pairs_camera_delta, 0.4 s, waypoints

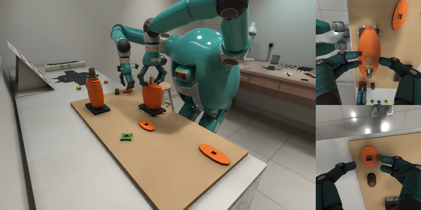R -186 -106 1033, -1 90 44, 58 36 -73, 51, tips 0 -35 132, 12 33 133, -12 34 133. L -27 -92 783, -2 90 44, -78 26 -57, 42, tips 0 31 130, 12 -28 131, -12 -28 131. Base. Camera 1206, 1 -90 -44

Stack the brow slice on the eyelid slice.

R: position x=+0 y=+0 z=+0 grip=+1 thumb thumb_x=+0 thumb_y=+0 thumb_z=-1 index index_x=+0 index_y=+0 index_z=+0 middle middle_x=+0 middle_y=+0 middle_z=+0 | L: position x=+2 y=-2 z=-5 rotation rx=-0.5 ry=-0.4 rz=-0.1 grip=+8 thumb thumb_x=+0 thumb_y=+5 thumb_z=+2 index index_x=+0 index_y=-5 index_z=+1 middle middle_x=+0 middle_y=-5 middle_z=+1 | base forward=+0 left=+0 turn_left=+0.0
